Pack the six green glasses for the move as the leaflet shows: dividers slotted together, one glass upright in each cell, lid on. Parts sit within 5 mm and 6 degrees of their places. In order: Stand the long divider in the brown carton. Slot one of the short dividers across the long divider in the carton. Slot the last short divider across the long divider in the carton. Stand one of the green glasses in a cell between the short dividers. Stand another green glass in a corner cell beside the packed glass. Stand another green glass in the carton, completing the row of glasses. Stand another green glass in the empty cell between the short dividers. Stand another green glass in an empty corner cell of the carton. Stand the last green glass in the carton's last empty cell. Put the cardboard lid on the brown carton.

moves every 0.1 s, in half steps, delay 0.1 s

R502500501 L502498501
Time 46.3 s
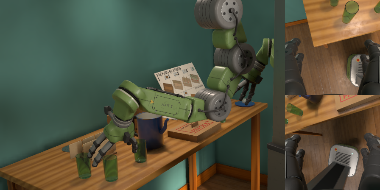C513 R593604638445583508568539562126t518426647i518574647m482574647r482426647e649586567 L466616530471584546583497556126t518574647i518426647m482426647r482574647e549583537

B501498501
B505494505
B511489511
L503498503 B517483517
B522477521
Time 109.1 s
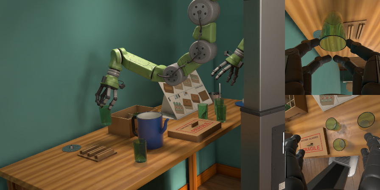C513 R602604742445583509569539561126t518426647i518574647m482574647r482426647e657586670 L442614679463588470564500423050t519533647i518467647m482491641r482509641e532579663

L509456505500484500500
L522438520500468500500
L541436535500454500500
L557450550500442500500
Re500502500 L566472555500436500500e492428542
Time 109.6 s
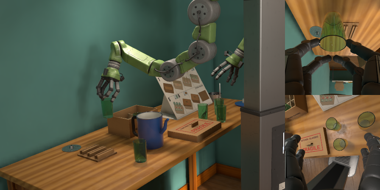C513 R602604742445583509569539561126t518426647i518574647m482574647r482426647e657586670 L447604682470588463578500437050t519533647i518467647m482491641r482509641e528573667

L571490559498432499500
L575504560498434499500
L572520557500440500500
L565530549500448500500
L545534533501462498500
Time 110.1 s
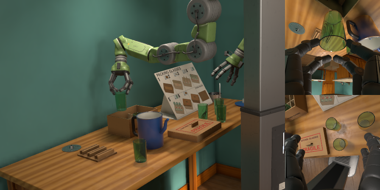C513 R602604742445583509569539561126t518426647i518574647m482574647r482426647e657586670 L465603697494588452599500488050t519533647i518467647m482491641r482509641e527555677

L525532517501476498500
L511522506
hold
L501498498502500501500
hold
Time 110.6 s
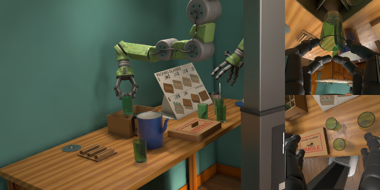C513 R602604742445583509569539561126t518426647i518574647m482574647r482426647e657586670 L471609702504588452600500508050t519533647i518467647m482491641r482509641e526552680

L503500500
L503516500
L501534498
Re499502502 L501554498e496514502
L500564500e495518503
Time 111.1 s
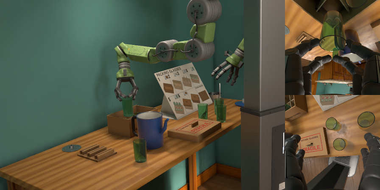C513 R602604742445583509569539561126t518426647i518574647m482574647r482426647e657586670 L471613702504588452600500508050t519533647i518467647m482491641r482509641e526554680

Re500500500 L501570498t500482495i501526493e498530503
L503570500502500501500
L503562500
L504556498
L503540500
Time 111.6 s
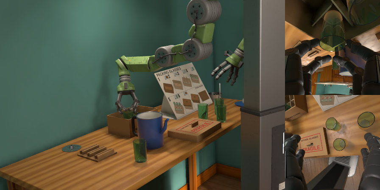C513 R602604742445583509569539561126t518426647i518574647m482574647r482426647e657586670 L471631702504588452600500508050t519533647i518467647m482491641r482509641e525560681

L503526500i501526493
hold
L501500498i501526493
Li501526493
Li501526493
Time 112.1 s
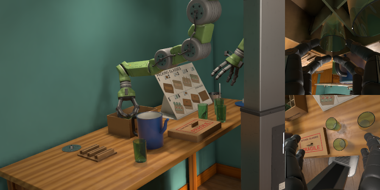C513 R602604742445583509569539561126t518426647i518574647m482574647r482426647e657586670 L471637702503588452600500508050t519533647i518467647m482491641r482509641e524563681

Li501526493
Lt500510500i500493500
Lt500512500i500492500
Lt500513500
L503500500t500506499i500494500
Lt500498500i500499500
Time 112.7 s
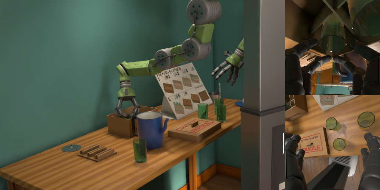C513 R602604742445583509569539561126t518426647i518574647m482574647r482426647e657586670 L471637702503588452600500508067t519544647i518461647m482491641r482509641e524563681

Lt500492500i500501500
Lt500493500i500502500
Lt500497500
hold
hold
R506488515500504497500 L501482498
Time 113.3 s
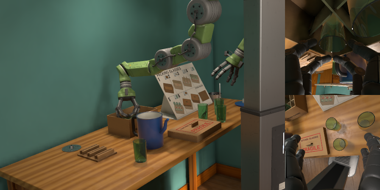C513 R602604742445583509569539561126t518426647i518574647m482574647r482426647e657586670 L471637702503588453600500508062t519539646i518461647m482491641r482509641e524563681

R512476533499508494500 L504464498
R518462555499516489500 L516446505504508495500
R524452570499524482500 L534442512506518489500
R527442585500534477500 L558448523512534482500
R529438592503542474500 L578462531516548474500
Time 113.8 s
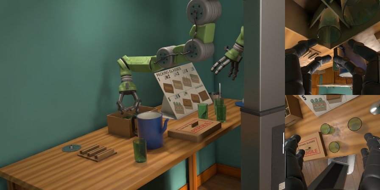C513 R605598753453587514578534553126t518426647i518574647m482574647r482426647e653586682 L474628703503589455600497502062t519539646i518461647m482491641r482509641e528560679

R528434594507548472500 L585474534520558472500
R529432592510550472500 L582484532520562472500
R529432592513550474500 L576490527521564473500
R529436592515546478500 L568494526523564475500e538522474
R526442587515538481500 L566496527523564477500
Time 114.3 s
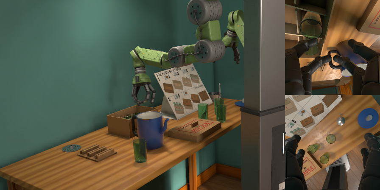C513 R613581777483593531598512517126t518426647i518574647m482574647r482426647e645574704 L494622712504595468586480453062t519539646i518461647m482491641r482509641e541560673

R524448576514530486500 L564498525521564481500
R519460556510520490500 L563498524521566483500
R514474537507512495500 L562500521522566485500
R509486517 L561500520523566487500
L558500520522564489500
